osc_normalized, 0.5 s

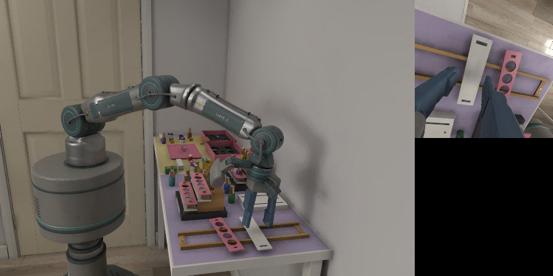R 323 -663 829, -13 5 -99, -92 37 15, 50. Base. Camera -228 -1253 1305, 54 80 -28, 83 -55 3

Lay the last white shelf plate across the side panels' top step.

[0.013, 0.000, -0.152, -0.009, 0.011, 0.000, -0.11, 0.000, 0.000, 0.000]
